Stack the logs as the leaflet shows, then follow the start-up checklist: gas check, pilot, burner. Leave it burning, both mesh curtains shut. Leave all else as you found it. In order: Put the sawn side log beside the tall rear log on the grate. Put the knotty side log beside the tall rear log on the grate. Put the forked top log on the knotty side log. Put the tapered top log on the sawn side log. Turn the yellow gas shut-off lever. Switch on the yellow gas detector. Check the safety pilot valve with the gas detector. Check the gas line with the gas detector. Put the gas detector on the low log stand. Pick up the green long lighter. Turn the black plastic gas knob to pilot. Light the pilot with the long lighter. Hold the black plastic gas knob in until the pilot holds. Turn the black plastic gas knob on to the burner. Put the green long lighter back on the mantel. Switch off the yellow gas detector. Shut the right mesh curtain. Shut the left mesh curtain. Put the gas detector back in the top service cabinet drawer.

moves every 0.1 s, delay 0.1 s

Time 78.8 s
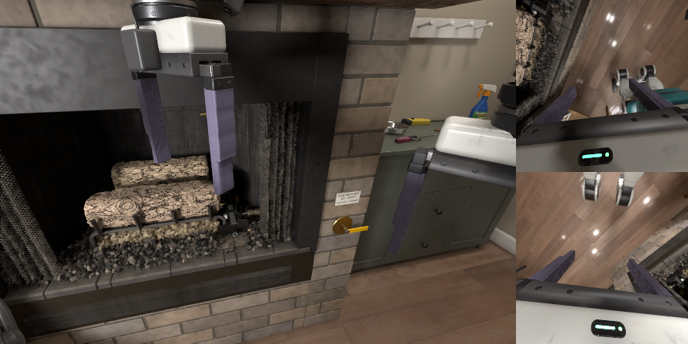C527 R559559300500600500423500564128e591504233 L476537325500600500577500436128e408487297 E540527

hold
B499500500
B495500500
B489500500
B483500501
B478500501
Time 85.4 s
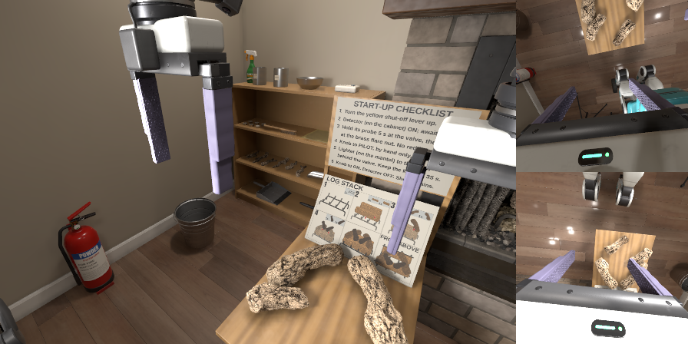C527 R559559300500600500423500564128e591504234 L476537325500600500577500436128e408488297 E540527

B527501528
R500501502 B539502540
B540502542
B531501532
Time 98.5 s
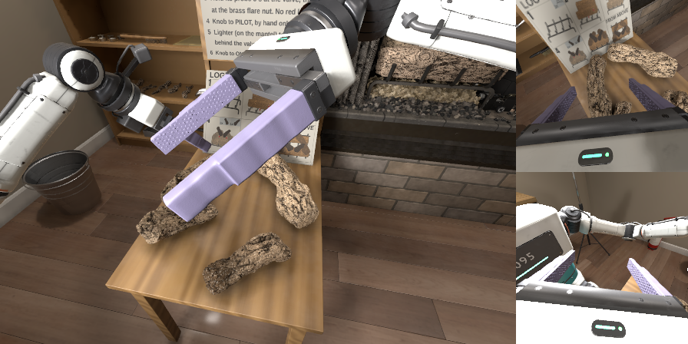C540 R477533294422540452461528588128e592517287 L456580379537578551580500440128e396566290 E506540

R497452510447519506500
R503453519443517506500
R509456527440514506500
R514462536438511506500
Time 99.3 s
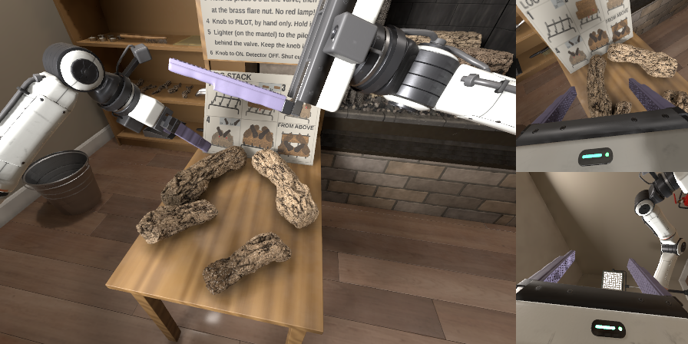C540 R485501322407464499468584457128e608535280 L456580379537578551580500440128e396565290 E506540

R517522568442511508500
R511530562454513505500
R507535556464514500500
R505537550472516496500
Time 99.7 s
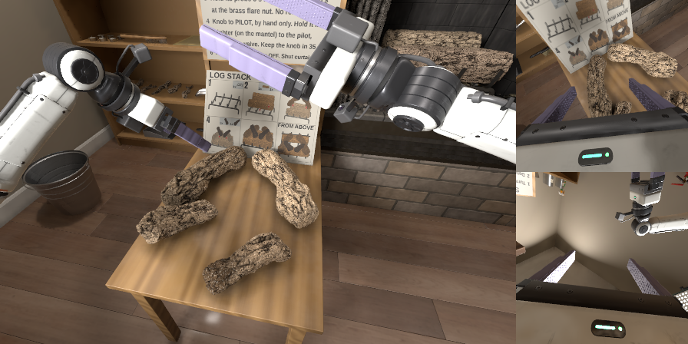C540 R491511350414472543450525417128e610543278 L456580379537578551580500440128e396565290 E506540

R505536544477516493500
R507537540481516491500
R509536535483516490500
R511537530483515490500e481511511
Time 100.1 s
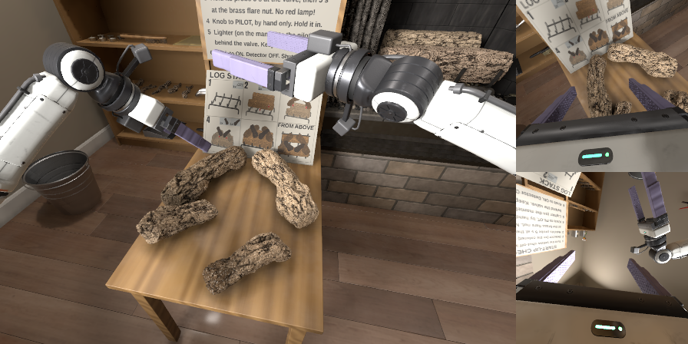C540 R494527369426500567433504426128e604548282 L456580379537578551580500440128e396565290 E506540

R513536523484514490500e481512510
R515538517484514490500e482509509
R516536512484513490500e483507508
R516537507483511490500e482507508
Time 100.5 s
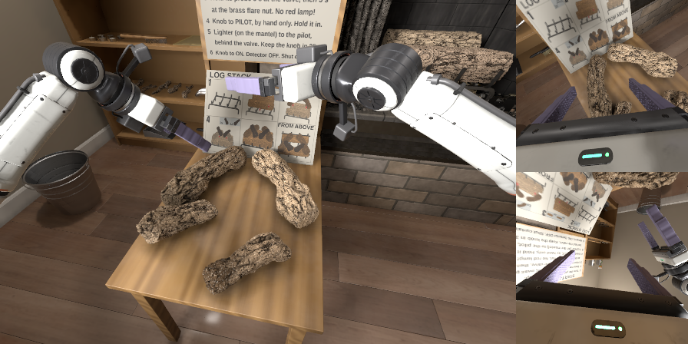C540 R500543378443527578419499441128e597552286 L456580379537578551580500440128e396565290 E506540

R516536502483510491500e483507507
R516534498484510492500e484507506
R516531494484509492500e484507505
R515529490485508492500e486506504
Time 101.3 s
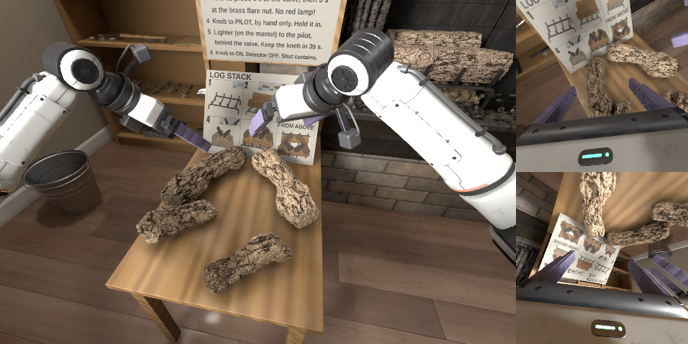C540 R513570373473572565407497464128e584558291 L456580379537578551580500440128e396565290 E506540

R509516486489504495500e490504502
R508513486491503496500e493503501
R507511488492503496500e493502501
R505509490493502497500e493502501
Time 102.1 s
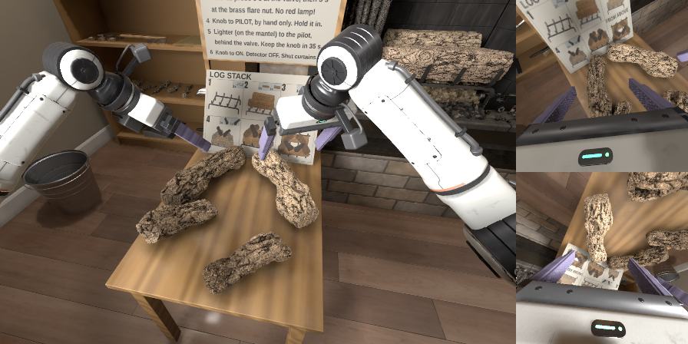C540 R519579364486586549404500472128e578561292 L456580379537578551580500440128e396565290 E506540

hold
hold
R501511508 L502511508
R503523516 L503524517
R504534523 L505535523
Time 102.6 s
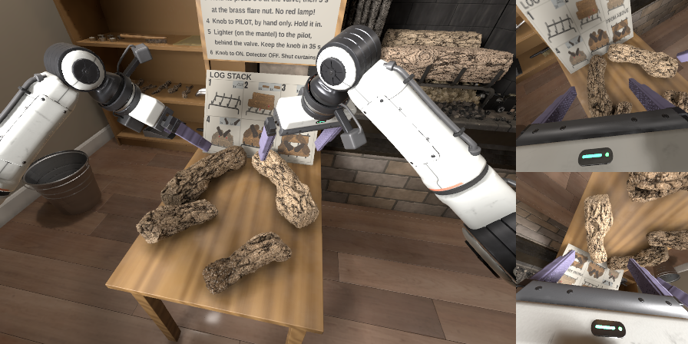C540 R519582366486587548404500472128e577563291 L456583382537578551580500440128e398567291 E506540

R504538527 L506537527
R505540528 L505539529
R506538527 L505537527
R505530522 L504530521
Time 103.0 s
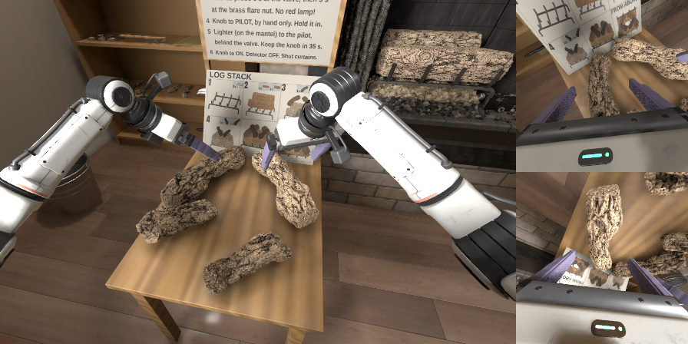C540 R521597376486587548404500472128e575566291 L458597392538578550580500440128e404570293 E506540

R503521515 L503521515
R502510508 L501511508
L500503503
R500500500
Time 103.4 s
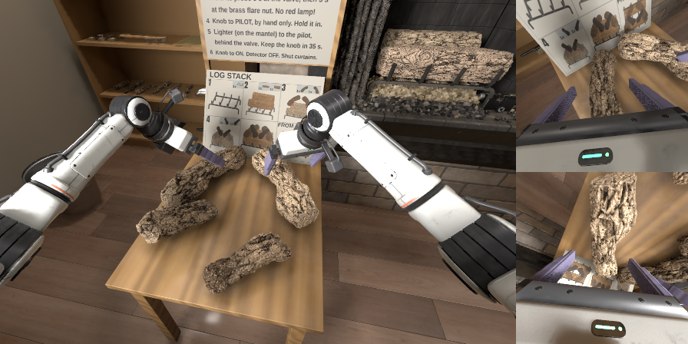C540 R522607383486587548404500472128e572567291 L460607399538578550580500440128e410571295 E506540

hold
R500500500
hold
R499502500 L500502501
R498512502 L500511503
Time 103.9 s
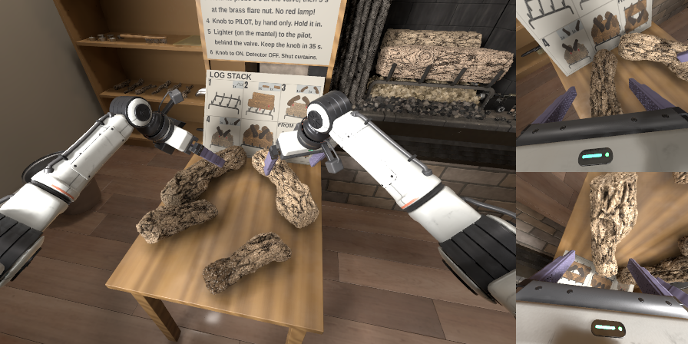C540 R522607383486587548404500472128e572568291 L460607399537578551580500440128e410571295 E506540

R498524504 L501522504
R498531505 L503529505
R498532505 L504531506
R498532505 L505531507
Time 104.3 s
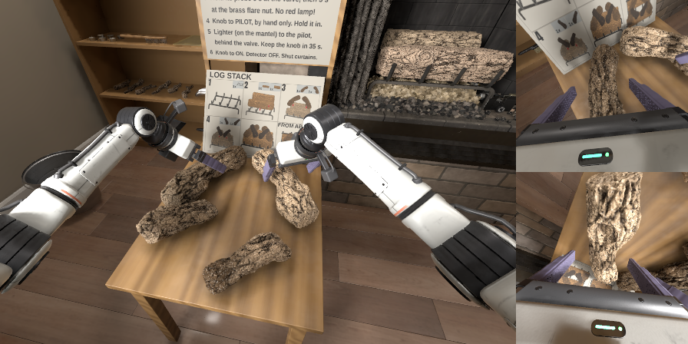C540 R521615385486587548404500472128e570570290 L460616400537578550580500440128e413574295 E506540

R498530506 L505529507
R499524507500500500500 L505523507
R498516506 L505515507
R499508504 L503507504
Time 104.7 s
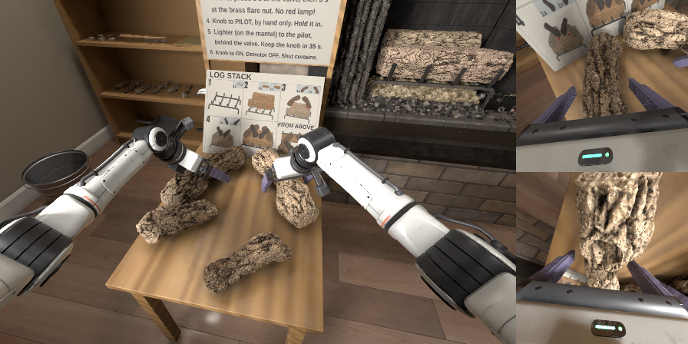C540 R521628388486587548404500472128e565573289 L463628403538578550580500440128e419576296 E506540

hold
hold
R500500500
hold
hold
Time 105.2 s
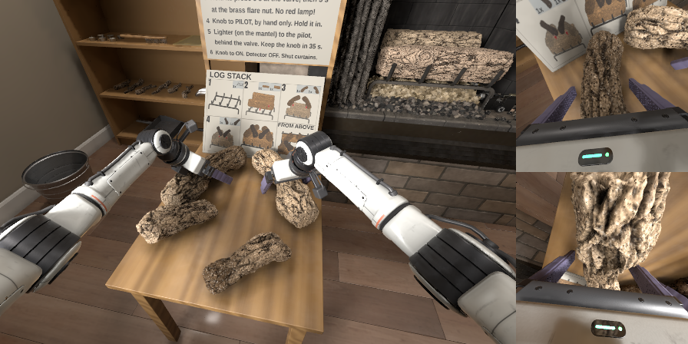C540 R520630389486587548404500472128e564573289 L463630404537578551580500440128e421576297 E506540

R500500500500500500460 L500500500500500500460
R500500500500500500460 L500500500500500500460
R500500500500500500460 L500500500500500500460
R500500500500500500460
R500500500500500500460 L500500500500500500460
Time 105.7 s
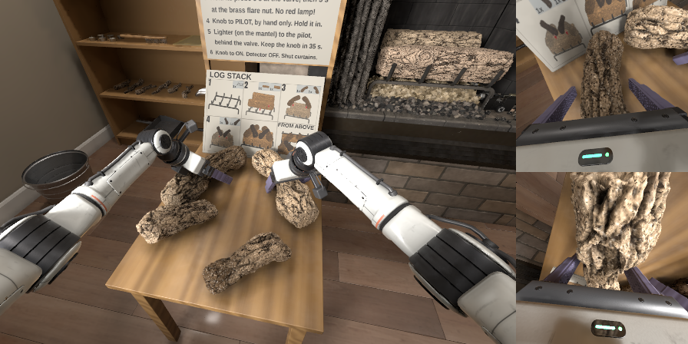C540 R520630389486587548404500472088e564573289 L463630404537578551580500440115e421576297 E506540

R500500500500500500460 L500500500500500500460
R501500500500500500490 L500500500500500500460
R501500500500500500490 L501500500500500500490
R501500500500500500490 L500500500500500500490
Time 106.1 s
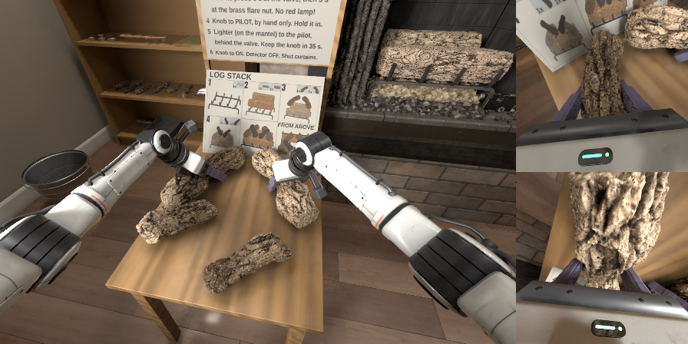C540 R520630389486587548404500472076e564573289 L463630404537578551580500440081e421576297 E506540

L500500500500500500490
R501499500 L500499500
R501495500 L500496500
R501490500 L500490500
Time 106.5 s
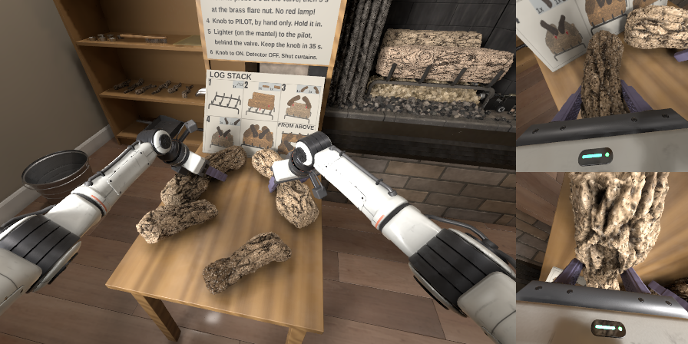C540 R520630388486587548404500472076e564573289 L463630404537578551580500440081e421576297 E506540

R501482500 L500482500
R500474501 L501474501
R497467502 L502467502
R495467502 L502468501
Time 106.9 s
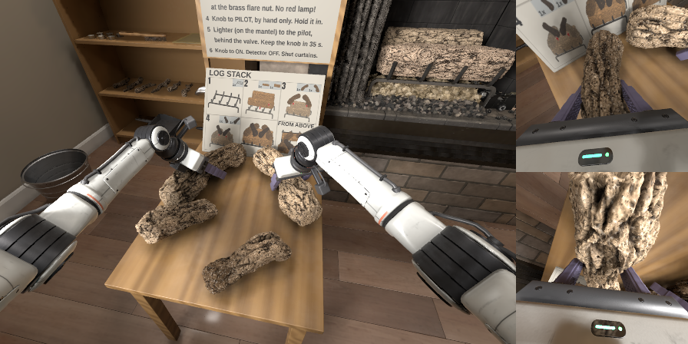C541 R521627387487588546404501472075e565572289 L463626404537578550580500440081e420575296 E506540

R498473500 L498475499
hold
hold
L501492498
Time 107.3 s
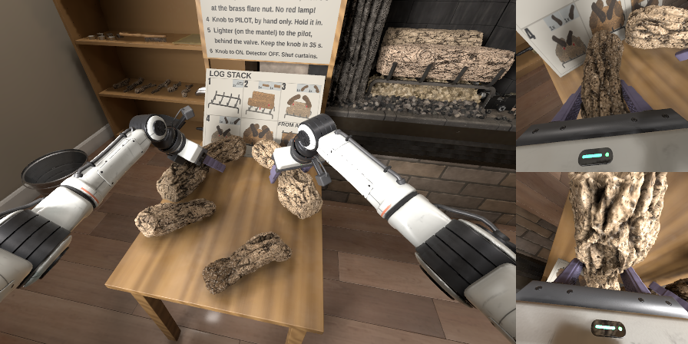C541 R521621388487587547404500472075e565570290 L463620404538577551580500440081e418573297 E506540

hold
hold
L499491499499500500500
R499489499
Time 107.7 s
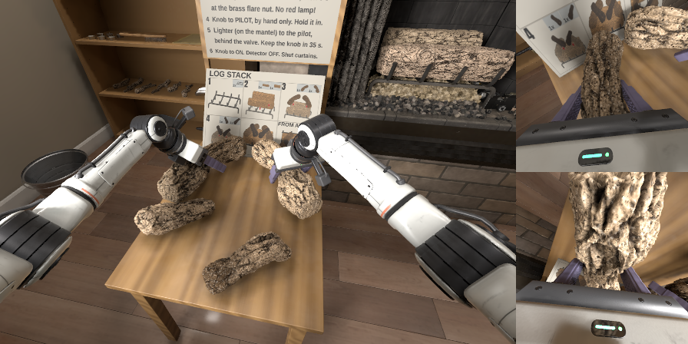C541 R520621388486587547404500472075e565570290 L463621404538577551580500440081e418573297 E506540

R499488499
R500487499
R500488499
L499491498499500501500
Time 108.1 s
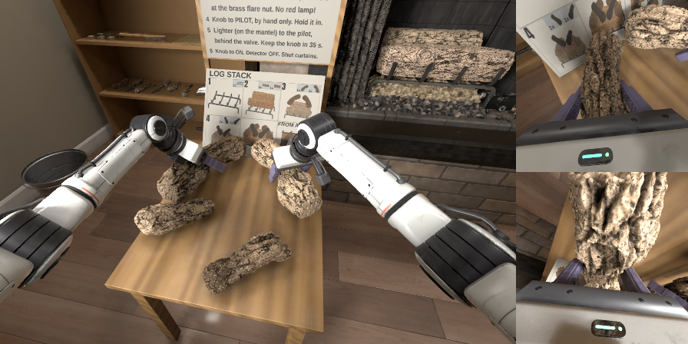C541 R520620388486587547404500472075e565570290 L463621404538578551580500440081e419573297 E506540

hold
hold
R500477494e508496501 L499478495
R501463487501500500500e514494501 L499465489
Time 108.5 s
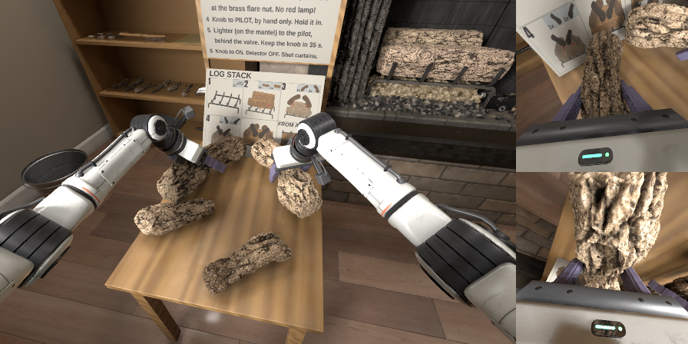C541 R520620387486587547404500472075e565569290 L463621403537578550580500440081e419573297 E506540

R504454475502501497500e521496499 L500455480
R508457463502502494500e524500496 L502455471500500500500
R512464456503503491500e524502494 L504459463501499500500
R514467453503504491500e521500495 L505461459
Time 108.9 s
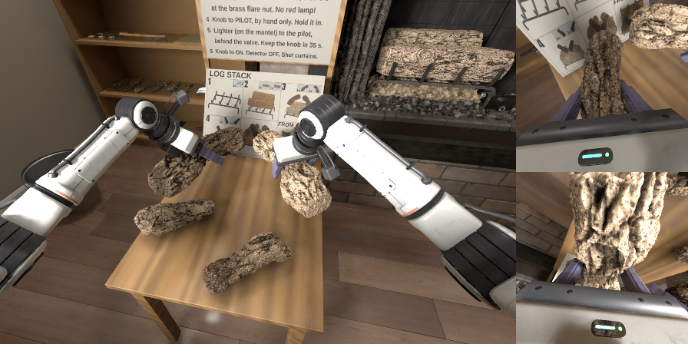C541 R522605375494587550404508474075e573569289 L464606394537578551581501441081e411573294 E506540

R514468452502504491500e518498496 L505465458501500500500e475500486
R514467452501504492500e513496498 L504465459501500500500e478497488
R513465453502504493500e514488501 L505464458500500500500e482495490
R513464455502504494500e518475504 L505463458500499501500e485494493
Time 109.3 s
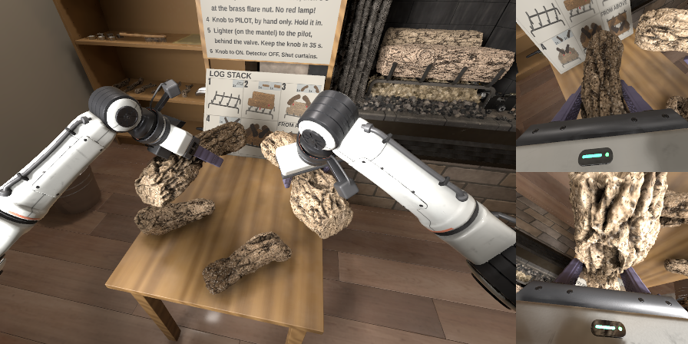C541 R528594355508585553404521481075e581570287 L466593377536576554582502443081e400574287 E506540

R512461457501503497500e522465505 L505465458501499501500e487493495
R513459458501502500500e525460502 L504465459e488493496
R516457462501499504500e534459495 L504465459500499500500e491491499
R519457466500496508500e544459484 L505465459501499501500e493490502
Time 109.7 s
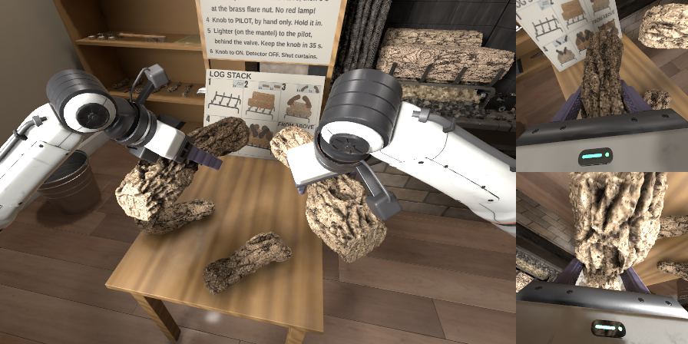C541 R533578335510583555404523482075e594553287 L469579357535574557583503444081e393571284 E506540

R525460469500493511500e555463471 L505467460e496490504
R529466472501490510500e560469456 L504468463500499501500e498489507
R528475477502491507500e550478455 L502473471e500491508
R522482483501494505500e533489464 L501480479500499500500e501494507
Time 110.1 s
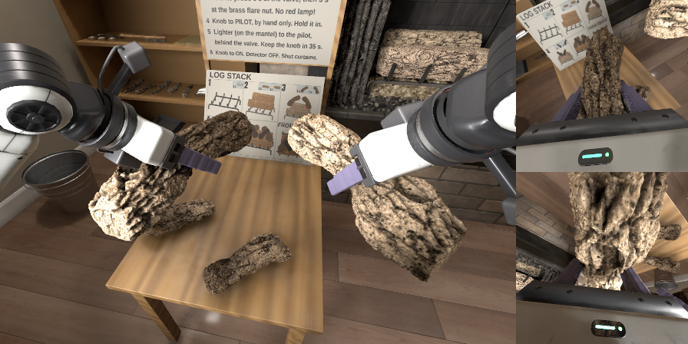C541 R544566324490583555406510468075e617541271 L471568341534573559584505445081e393567286 E506540

R512488491500497502500e516495481 L500487489e500496505
Re504497494 Le501498502
hold
R501493500501501501500
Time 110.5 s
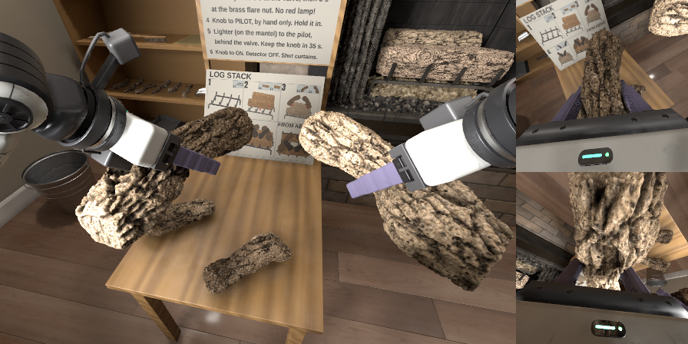C541 R547564321488583555407509465075e621540266 L472566339534572560584505446081e393566287 E506540

R501493499
R501493498
R501489498e500491500 L499490498e500492502
R501481498e500483500 L499482498e500484502
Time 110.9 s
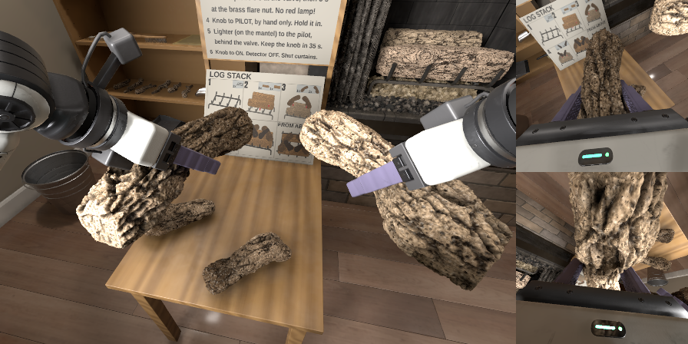C541 R547564322488583555407509465075e621540266 L472566339534573560584505446081e393566287 E506540

R500472498e500476500 L499474497e501477502
R500469497e499473501 L499469497e502473504
R500467498e499473501 L499467497e502471505
R500468498e499473501 L499468498e502472504
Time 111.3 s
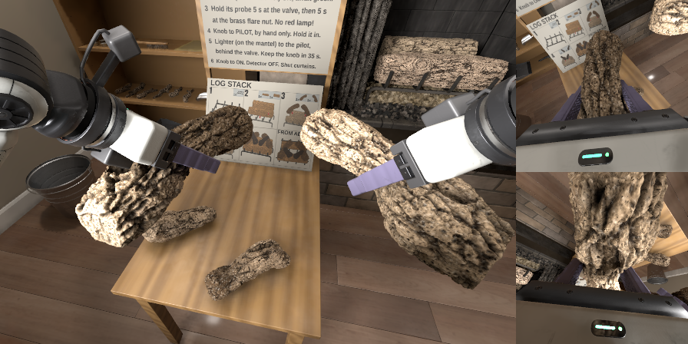C541 R547563322488583555407509466075e621540266 L472565339534572560584505446081e393567287 E506540

R500471498e500475500 L499473497e501475502
R500478498e501478499 L499479497e499479499
R500486498 L499487497
hold
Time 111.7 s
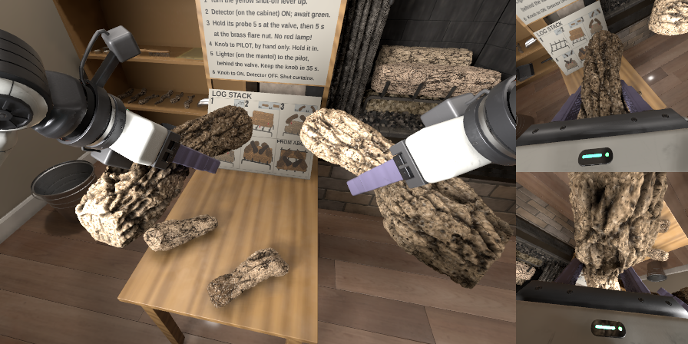C541 R547564322488582555407509466075e621540266 L471566339534572560584505446081e393567287 E506540

hold
hold
hold
hold
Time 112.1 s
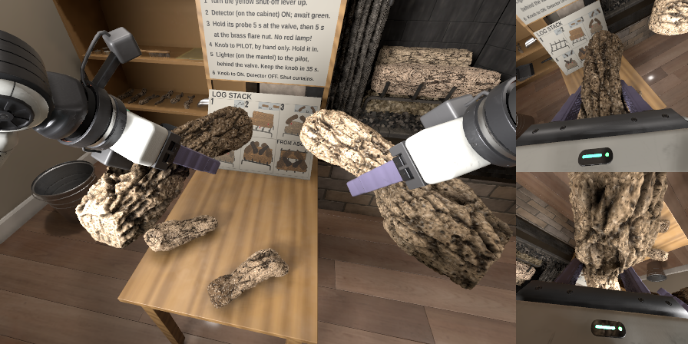C541 R547564322488582555407509466075e621539266 L472566339534573560584505446081e393566287 E506540

B498500496
B495500486
B492500475
R502493496 L500494497 B488500464
B485501455
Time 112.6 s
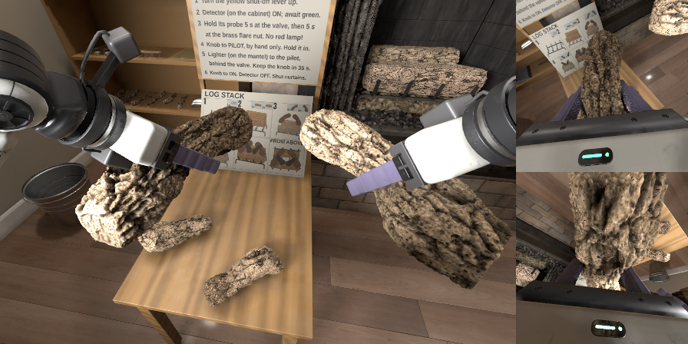C541 R547564322488583555407509466075e621539266 L471566339534572560584505446081e393566287 E506540

L501494497 B482501446
B479501438
R501494497 B477501432
B476502427
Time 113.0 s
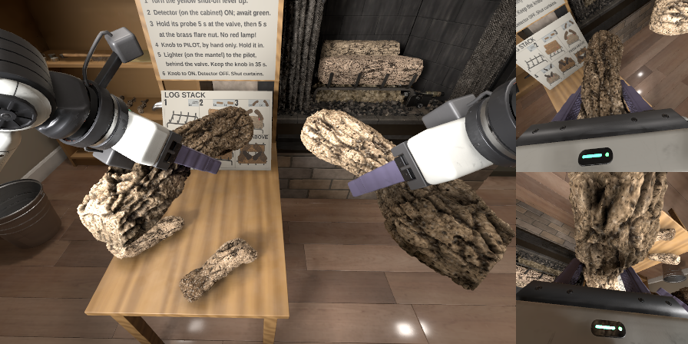C541 R547564322488582555407509466075e622539266 L472566339534573560584505446081e393566287 E506540

L499494497 B475502424
B475502423
B475502423
B476502425
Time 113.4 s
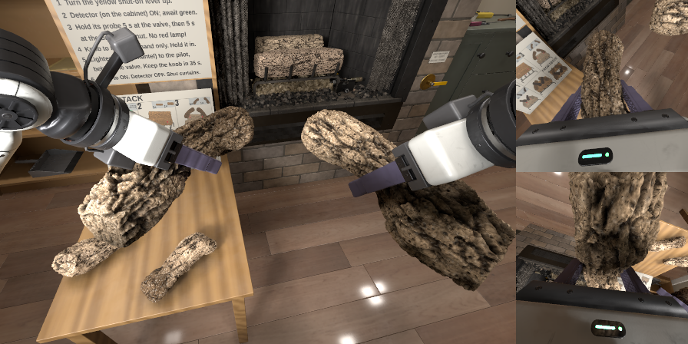C541 R547564322487582555407509466075e622539265 L472566339534573560584505446081e394566287 E506540

B477502429
B478501435
B480501441
B483501449
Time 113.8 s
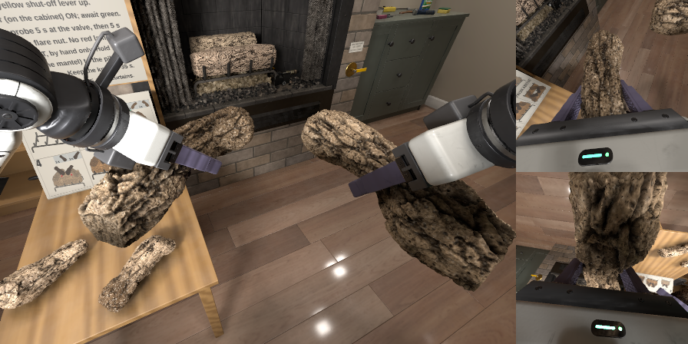C541 R547564322487582555407509466075e622539265 L472566339534573560584505446081e394566287 E506540

B486501458
B490500468
R499493498 L498494497 B493500479
L497495498 B497500490
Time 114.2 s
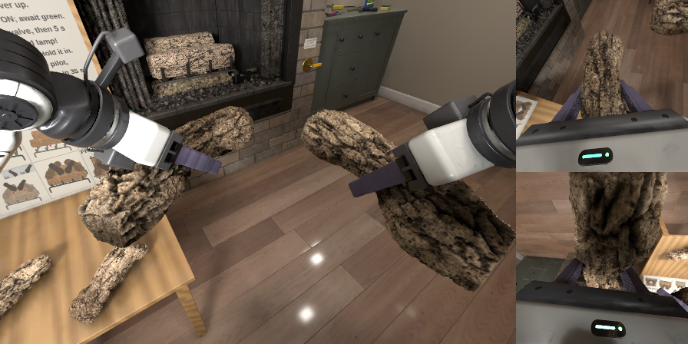C541 R547564322487582555407509466075e622539266 L472566339534573560584505446081e394566287 E506540

R498494499 L497495497499500499500 B501500493
R499494499 B506500485
B511500470
R502494497 B516499456
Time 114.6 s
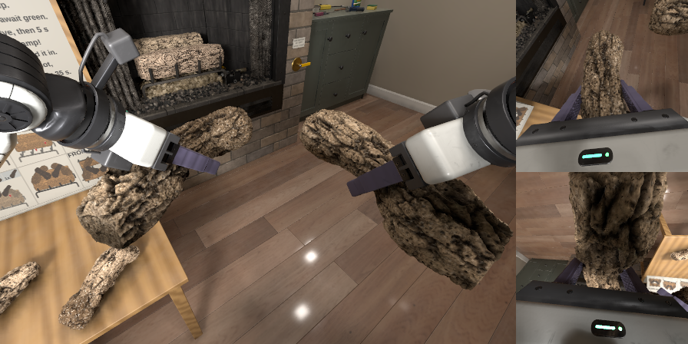C541 R547564322488582555407509465075e621539266 L472566339535572560584504446081e393566286 E506540

L501494499 B520499445
B523498437
L500494497499500501500 B525498431
B526498428
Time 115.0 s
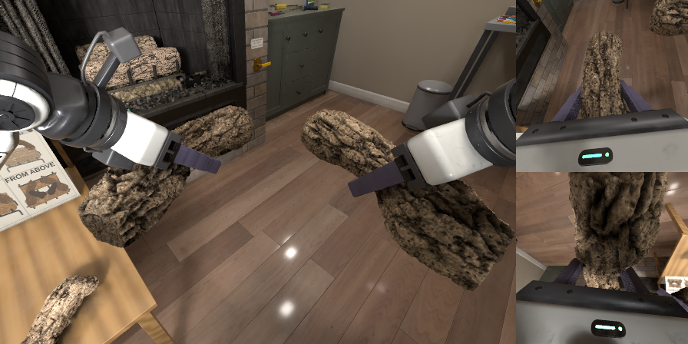C541 R547564322488582555407509466075e622539266 L472566339535572560584504446081e393566287 E506540

B526499428
B525499431
B523499437
B520499446
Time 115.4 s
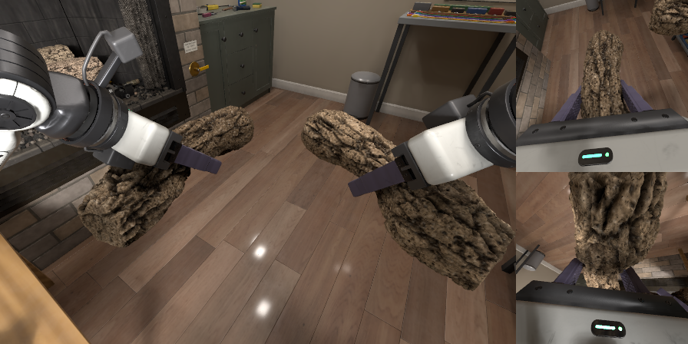C541 R547564322488582555407509466075e622539266 L472566339534572560584505446081e393566287 E506540

B515499458
R499493497500500500500 L498494497 B510499471
R499493497 B506500484
R498493498 L497494497 B503500496
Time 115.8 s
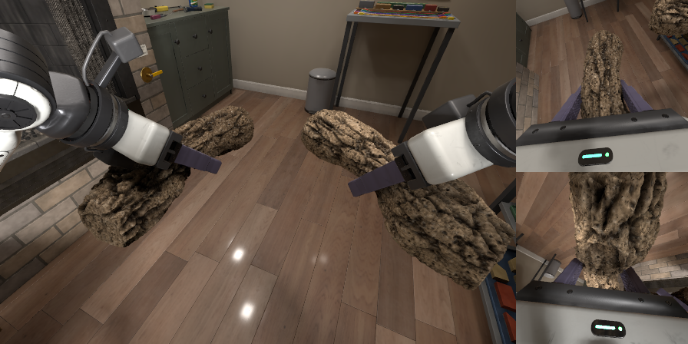C541 R547564322488583555407509466075e621539266 L472566339534573560584505446081e393566287 E506540

L497495497 B504500504
B509500508
B515500511
B520500515
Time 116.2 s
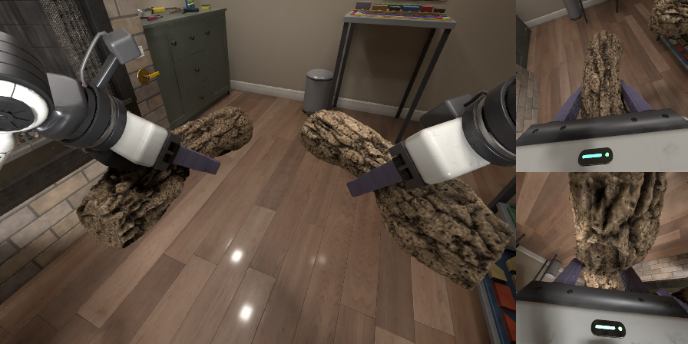C540 R547564322488583555407509465075e621539267 L472566339534572560584505446081e393566287 E506540

B525501519
B530501522
L498495498 B534501525
B538501529
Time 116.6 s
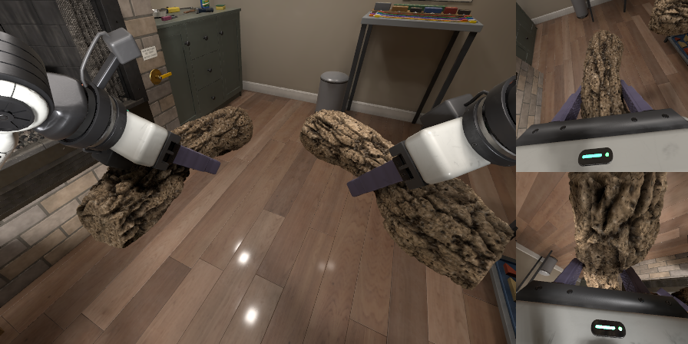C541 R547564322488583555407509465075e621539266 L472566339534572560584505446081e393566287 E506540

B542501533
L499495497498500501500 B547501536
B551502538
B554502540
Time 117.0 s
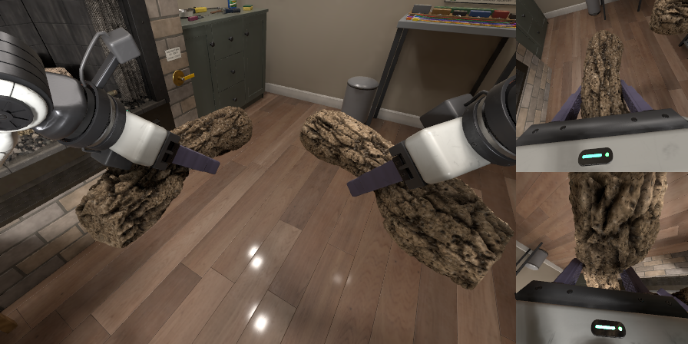C541 R547564322488583555407509466075e621539267 L471566339534573560584505446081e393566287 E506540

L498495498 B557502543
B560503546
R499494498 B563503548
B565503550
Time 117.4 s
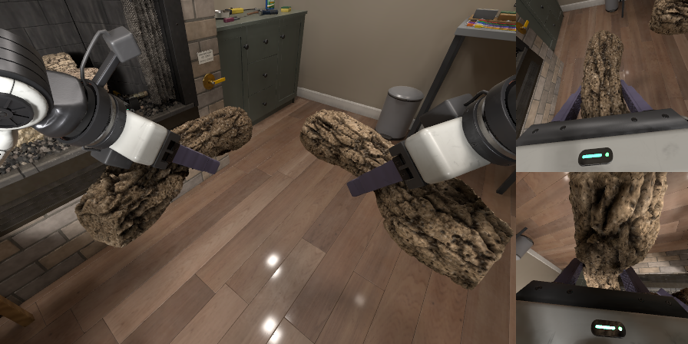C541 R547564322488583555407509466075e621539266 L471566339534573559584505446081e393566287 E506540

B567503552
R500493498501500501500 B569503553
B571504554
B572504555
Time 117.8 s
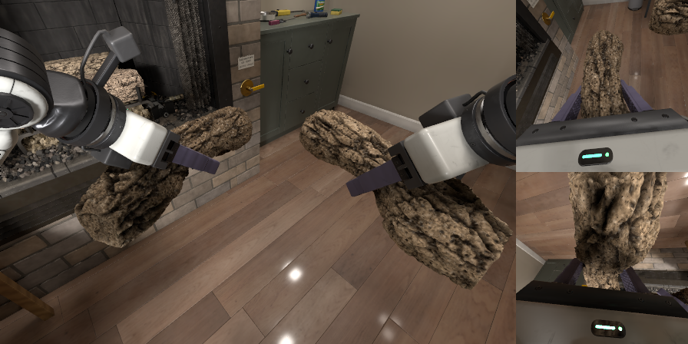C541 R547564322488583555407509465075e621539266 L471566339534573559584505446081e393566287 E506540

B573504555
B573504556
B574504556
B573503556
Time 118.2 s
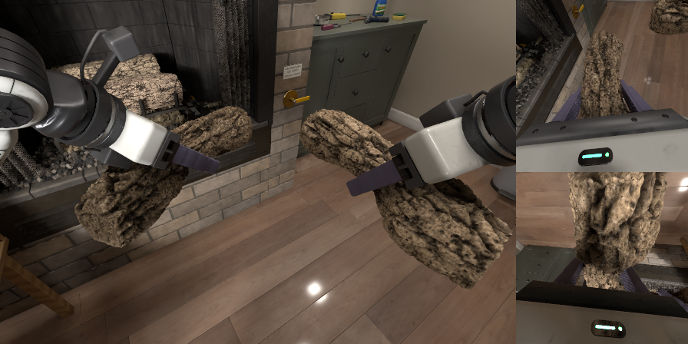C541 R547564322488583555407509465075e620539273 L471566339534573559584505446081e392566289 E506540

L499495497500500501500 B573503555
B572504555
B571504554
B569503553
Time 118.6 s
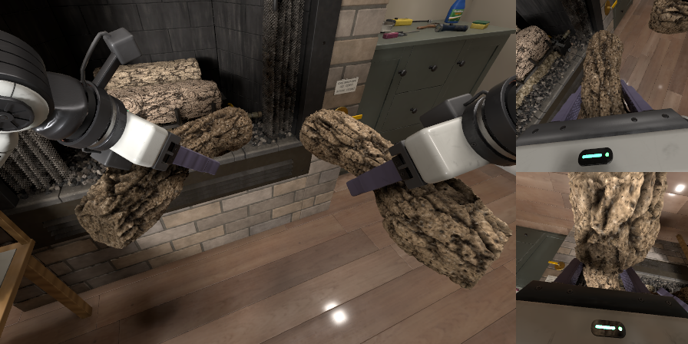C541 R547564322488582555407509465075e621539266 L471566339533573560584506446081e393566287 E506540

B567503551
L499494497 B565503549
B562503548
B559503546
